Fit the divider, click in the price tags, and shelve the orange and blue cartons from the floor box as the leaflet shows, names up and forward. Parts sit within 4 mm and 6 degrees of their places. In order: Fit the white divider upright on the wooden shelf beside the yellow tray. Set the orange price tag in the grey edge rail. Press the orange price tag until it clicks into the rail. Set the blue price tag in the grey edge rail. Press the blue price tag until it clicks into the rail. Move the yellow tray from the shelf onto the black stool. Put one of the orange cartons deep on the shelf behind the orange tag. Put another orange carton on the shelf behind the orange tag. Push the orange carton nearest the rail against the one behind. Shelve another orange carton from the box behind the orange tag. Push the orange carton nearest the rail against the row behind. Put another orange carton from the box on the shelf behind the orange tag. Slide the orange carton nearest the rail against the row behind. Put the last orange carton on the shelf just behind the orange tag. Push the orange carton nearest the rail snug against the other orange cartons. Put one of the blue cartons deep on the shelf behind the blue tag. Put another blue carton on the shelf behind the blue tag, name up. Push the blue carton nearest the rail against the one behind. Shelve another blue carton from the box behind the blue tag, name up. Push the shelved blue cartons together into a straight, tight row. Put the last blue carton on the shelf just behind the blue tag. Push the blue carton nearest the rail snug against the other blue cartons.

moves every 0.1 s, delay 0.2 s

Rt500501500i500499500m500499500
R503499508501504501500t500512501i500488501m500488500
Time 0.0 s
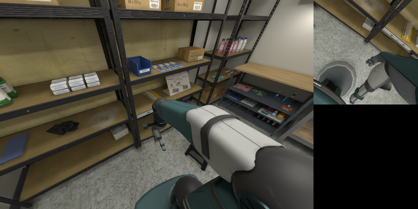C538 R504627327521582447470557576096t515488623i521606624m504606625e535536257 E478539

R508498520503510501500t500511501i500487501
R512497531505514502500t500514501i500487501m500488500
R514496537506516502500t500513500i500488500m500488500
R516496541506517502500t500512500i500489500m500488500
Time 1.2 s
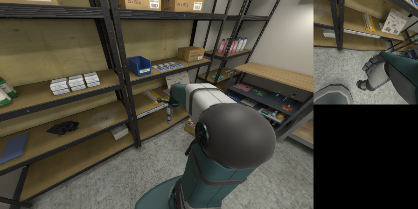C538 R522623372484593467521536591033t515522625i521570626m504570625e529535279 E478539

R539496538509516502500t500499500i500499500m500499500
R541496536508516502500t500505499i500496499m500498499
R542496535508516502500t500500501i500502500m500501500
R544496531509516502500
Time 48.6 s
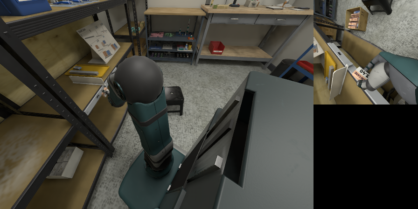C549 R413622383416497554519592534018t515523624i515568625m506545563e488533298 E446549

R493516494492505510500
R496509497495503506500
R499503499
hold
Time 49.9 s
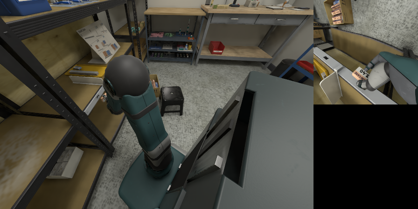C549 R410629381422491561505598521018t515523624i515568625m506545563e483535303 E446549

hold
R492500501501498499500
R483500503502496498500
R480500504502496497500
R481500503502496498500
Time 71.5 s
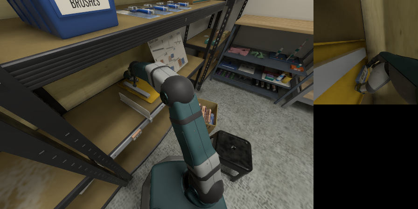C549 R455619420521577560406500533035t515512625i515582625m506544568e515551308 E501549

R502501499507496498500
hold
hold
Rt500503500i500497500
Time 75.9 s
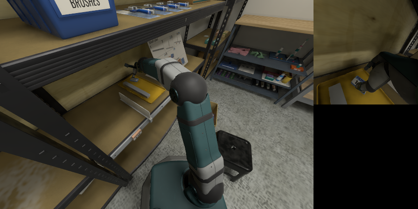C549 R457607421447583517512488599029t515516625i515577626m506543574e521547306 E501549

R502500500494510512500
R502500500495509510500
R501500501497505506500
hold
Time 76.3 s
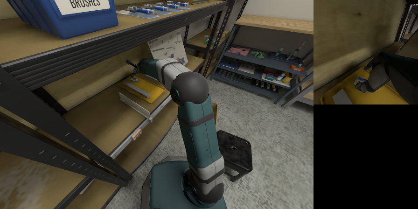C549 R457607421437575518527500596029t515516625i515577626m506543574e522547306 E501549

hold
hold
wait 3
R501509500500501501500
R501518500500501502500
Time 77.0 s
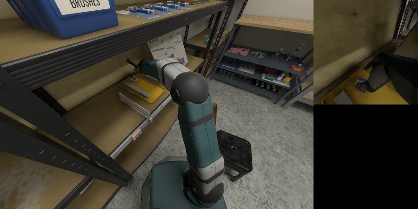C549 R457607421436575518528500596029t515516625i515577626m506543574e522547306 E501549

R500521500
R500517500501500501500
R500515500
R500513500
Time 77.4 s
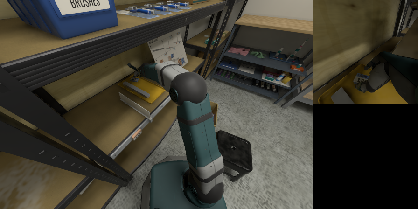C549 R457615421435574519529500596029t515516625i515577626m506543574e521548307 E501549

R500508500
hold
hold
Rt500505500i500495500
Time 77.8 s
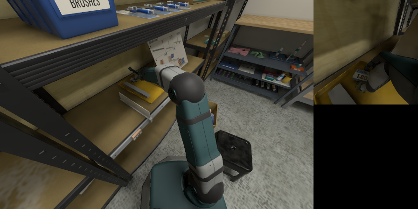C549 R457618421435573520529500596029t515516625i515577626m506543574e521549308 E501549

hold
Rt500505500i500495500
Rt500505500i500494500
Rt500505500i500494500m500500501
Rt500505500i500494500
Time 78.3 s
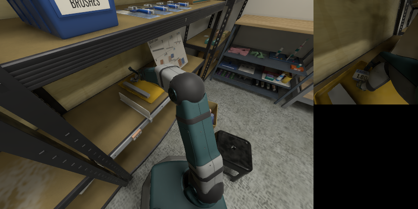C549 R457618421435573520529500596020t515522625i515570626m506543574e521549308 E501549

Rt500502499i500498499
Rt501504499i501496499m500500498
R500501500499499498500m500500497
R500501500498497494500t500506499i500494499
R499501501498494491500m500500497
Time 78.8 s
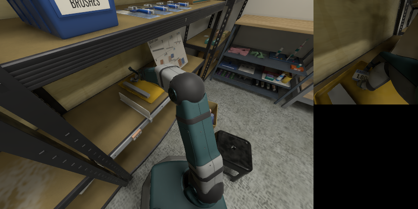C549 R457618421436574519528500596018t515523624i516569625m506543573e521549308 E501549

R498500502498493489500
R498500501498492488500
R498500501498491488500m500500498
R498500501498490488500
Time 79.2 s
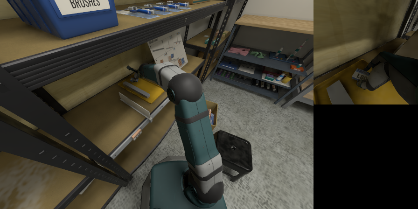C549 R457618421446583511518499598017t516523624i515568625m506543570e520551310 E501549

R498500501499490488500
R498500501499489489500
R497500501499489489500
R497500501500489490500
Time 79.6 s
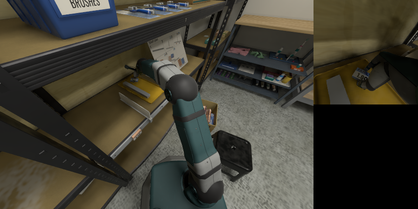C549 R457618421460592502503499600017t516523624i515568625m507543568e518554313 E501549

R498500500501489490500
R498500500501488490500
R497501500501488490500
R497501500502488491500
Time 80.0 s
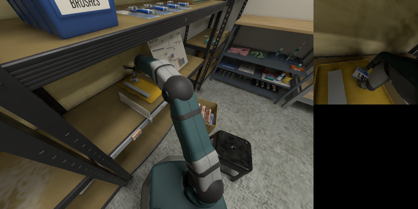C549 R457618421475597497486499599017t515523624i515568625m507543568e516557316 E501549

R498500500502488491500
R498500500502488491500
R498500500503488492500
R499501499504488492500
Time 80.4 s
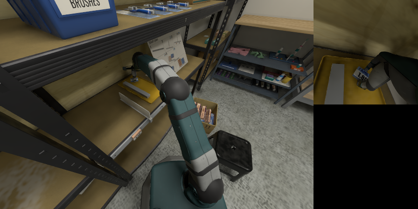C549 R456618421489599497469500595017t515523624i515568625m507543568e514560318 E501549

R499501499504488492500
R498500499504488492500
R498500499504488492500
R499500499504488492500
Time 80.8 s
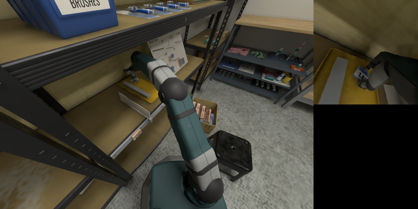C549 R456618421503600502450499587017t515524624i515568625m507543568e514561318 E501549

R499501499505488493500
R498501499506488493500t499505499
R499500499506488493500
R499501498506488493500
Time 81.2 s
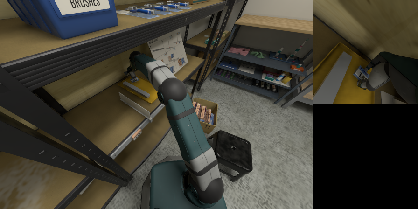C549 R456618421511599510437499578017t515523624i515568625m507543568e513560318 E501549

R499501498506488493500
R499501498507488494500
R500501498508489494500
R500500498508489494500
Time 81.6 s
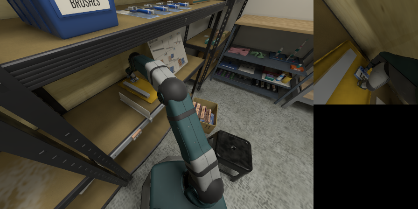C549 R456619421518596522424499565017t514523624i515568625m507543568e513558316 E501549

R500501498508489494500
R500501498509489494500
R500501498509490494500
R500502498509490495500
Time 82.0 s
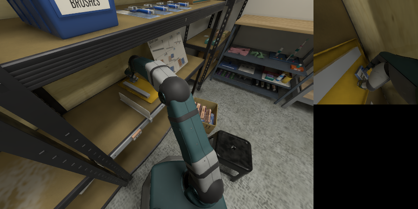C549 R456618421522590538414499551017t514523624i515568625m507543568e514555313 E501549

R500502498509491495500
R500501498507493496500
hold
hold
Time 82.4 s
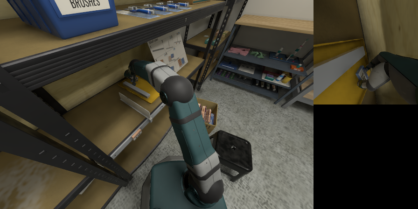C549 R456619420522583551408500540017t514524624i515569625m507543568e515553310 E501549

hold
hold
R502488500t501507499i502493499
R505475499t501511498i502489498m500501498
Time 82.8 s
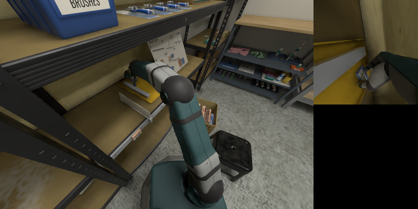C549 R456619420522583552408500539017t514523624i515569625m507543568e515553310 E501549

R516469494501502500500t502512498i502488498m500500497
R529473490500503500500i501488497m500500497
R540483485500505500500m500500497
R547495483500506500500
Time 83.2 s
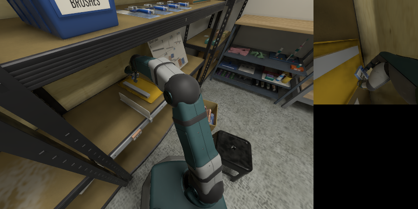C549 R465607417524582551409500542017t514524624i515568626m507544565e519547305 E501549

R550499482500506500500
R550500483499507500500m500501499
R550500483499507500500
R550500484500507500500
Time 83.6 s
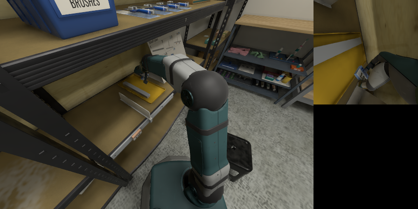C549 R483606410528582549413499550017t515524625i515567625m507544564e529539294 E501549

R551500484500508499500
R552500485499508499500
R552500487499509500500
R552499488499510500500
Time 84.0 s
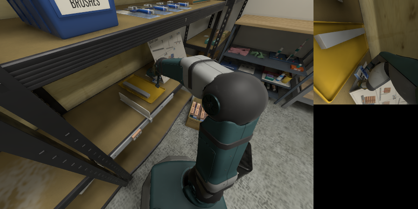C549 R504606402533582546419500559018t515524625i515567625m507545563e536534283 E501549

R553499490500510500500
R554500491500510499500
R554500492499510499500
R554500494499511499500
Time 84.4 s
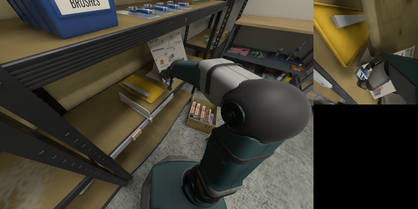C549 R526606397539582541429499570018t515524625i515567625m507545563e541532275 E501549

R555500496500511500500
R555500497500512500500
R555499496500512500500
R556500496500511499500
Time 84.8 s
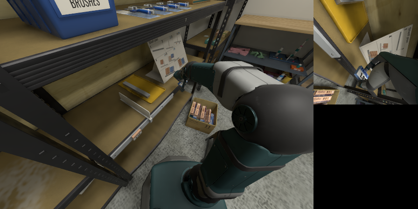C549 R548606395545583533441500581018t515524625i515567625m507545563e543532272 E501549

R556500495500511499500
R555500493500512500500
R554499491500512500500
R554499489500511499500
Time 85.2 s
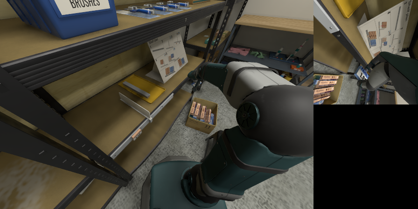C549 R570607392550583525456500590018t515524625i515567625m507545563e545532272 E501549

R554500487500511499500
R553500485500511499500
R553499482500512500500
R552499480500512500500
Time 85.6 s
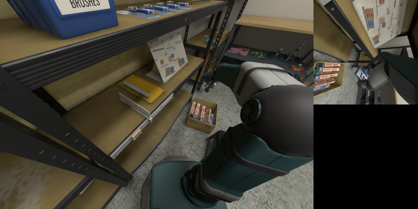C549 R595607385554583516473500596018t515524625i515567625m507545563e547532272 E501549

R551500479500511499500
R549500479499511499500
R542500482499509500500
R534500485500507500500
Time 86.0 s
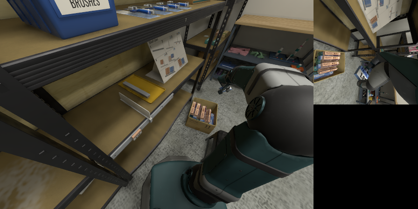C549 R613606377556583507487500599018t515524625i515567625m507545563e550532273 E501549

R520500491500504499500
R508499496
hold
hold
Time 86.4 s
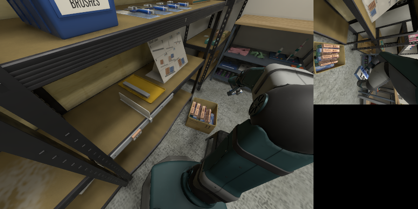C549 R622606373556583503494500600018t515524625i515567625m507545563e551532273 E501549

hold
B500500507
B500500519
B500500534
R499500501 B500500547
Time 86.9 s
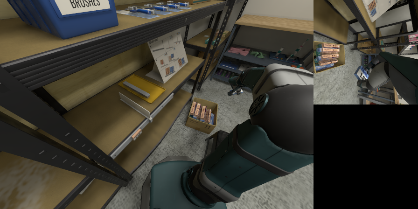C549 R622606373557582503494500600018t515524625i515567625m507545563e551532273 E501549

B500500558
B500500566
B500500571
R499500500 B500500574
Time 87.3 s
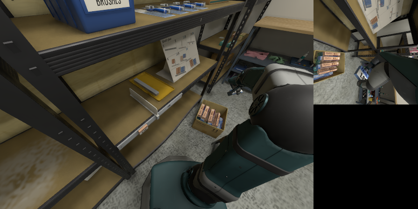C549 R622606374556582503494500600018t515524625i515567625m507545563e551532273 E501549

B500500575
B500500573
B500500568
B500500561
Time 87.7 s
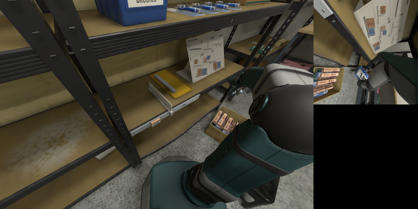C549 R622606373556582503494500600018t515524625i515567625m507545563e551532273 E501549

R500500500 B500500551
B500500539
R501500500 B500500525
B500500512
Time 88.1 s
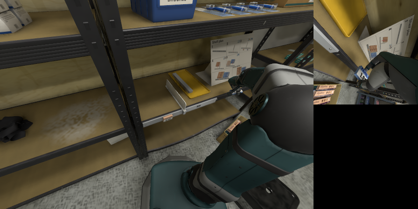C549 R622606373556582503494500600018t515524625i515567625m507545563e551532273 E501549

R501500500 B496500502
B486500499
R500499499 B475500499
B464500499
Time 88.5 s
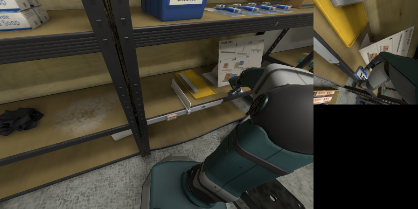C549 R622607373557582503494501600018t515524625i515567625m507545563e551532273 E501549

B454500499
B446500500
B440500500
B436500500
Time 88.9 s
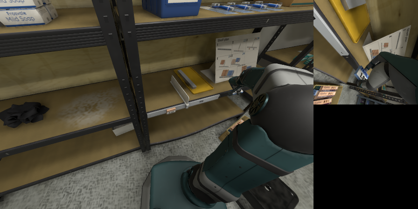C549 R622606373557582503494500600018t515524625i515567625m507545563e551532270 E501549

B433500499
B433500500
B435500500
B439500500
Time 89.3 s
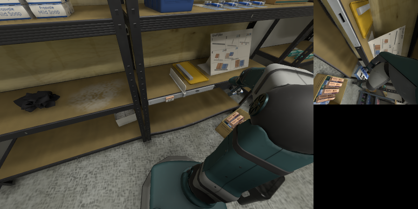C549 R622606373557582503494500600018t515524625i515567625m507545563e551532270 E501549

B445500499
B453500499
B462500500
B472500500
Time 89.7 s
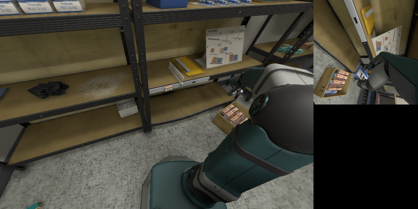C549 R622606373557582503494500600018t515524625i515567625m507545563e551532273 E501549

B483500500
hold
hold
hold
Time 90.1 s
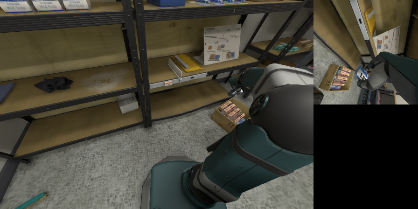C549 R622606373557582503494500600018t515524625i515567625m507545563e551532273 E501549

hold
hold
R493503507506501499500
R487507515513501499500
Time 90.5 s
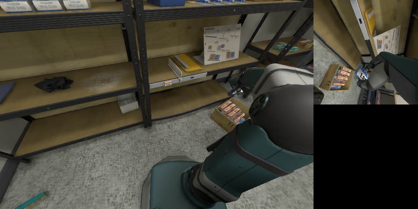C549 R622606373557582503494500600018t515524625i515567625m507545563e551532273 E501549

R483509519517501499500
R482510520519501499500
R481510520519500500500
R481510520519500500500
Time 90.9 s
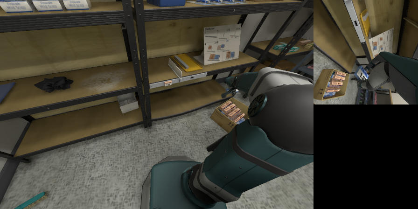C549 R617609380558580518495481598018t515524625i515567625m507545563e551532274 E501549

R481510520519499501500
R481510521519499501500
R481511521519498502500
R481511521519498502500
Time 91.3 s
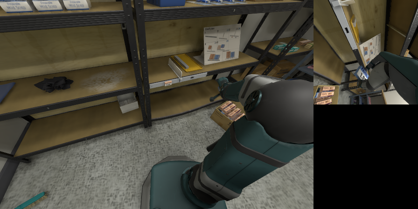C549 R609613389557572540495455589018t515524625i515567625m507545563e553534280 E501549

R482510520519497503500
R483510520519497503500
R483510520519496503500
R483511520518496503500
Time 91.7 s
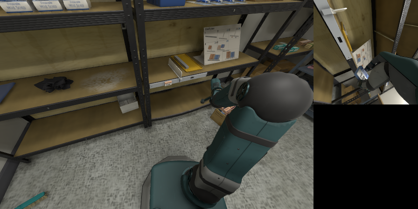C549 R602617399553560560495432573018t515524625i515567625m507545563e556538293 E501549

R483511520518495504500
R483510520518495504500
R483510520518494504500
R484510520518494504500
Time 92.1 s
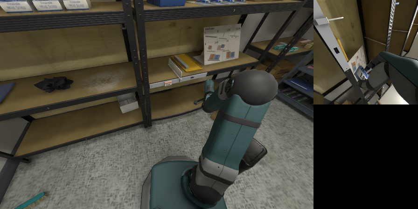C549 R594621408545544577495415552018t515524625i515567625m507545563e560548309 E501549

R484511520518494504500
R484511520518493504500
R483511520517493504500
R484511520517492504500
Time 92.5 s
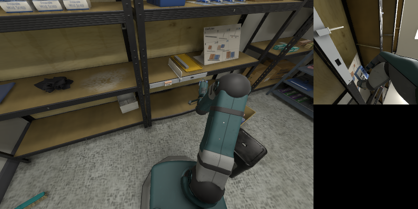C549 R587625417536525590497404528018t515524625i515567625m507545563e562562324 E501549

R486510518516493504500
R488509516513494503500
R492504509507496501500
hold
